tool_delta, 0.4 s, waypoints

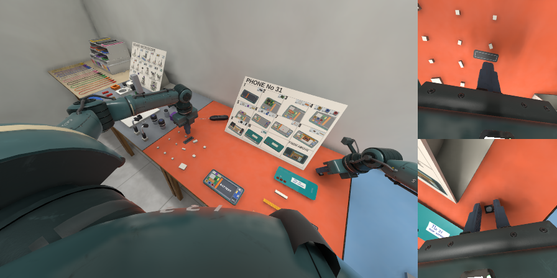R 491 533 315, -5 93 37, 99 0 15, 25. L -107 495 515, 0 100 0, 71 0 71, 0. Base. Head 28 47. Camera 559, 0 73 68, 100 0 0

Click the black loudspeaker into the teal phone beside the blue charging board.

R495501504501501499500 L500500500 B500500500
